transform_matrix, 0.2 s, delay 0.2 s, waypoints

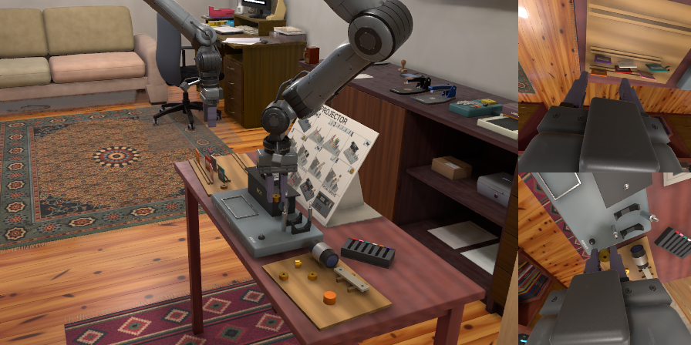R 147 -189 147, 0 0 -100, 92 -40 0, 21. L 267 398 171, 0 0 -100, -27 -96 0, 59. Base. Camera -540 -1175 718, 50 77 -39, 84 -54 1
right matrix: 0.403 0.915 0.002 0.147 0.915 -0.403 0.001 -0.189 0.002 0.002 -1.000 0.147; gripper: 0.021
left matrix: 0.962 -0.272 -0.002 0.267 -0.272 -0.962 -0.001 0.398 -0.001 0.001 -1.000 0.171; gripper: 0.059
base: 0.000 0.000 0.000

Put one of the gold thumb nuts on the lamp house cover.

right matrix: 0.325 0.946 0.003 0.186 0.946 -0.325 0.002 -0.097 0.002 0.002 -1.000 0.162; gripper: 0.000
left matrix: 0.962 -0.272 -0.002 0.268 -0.272 -0.962 -0.001 0.398 -0.002 0.001 -1.000 0.171
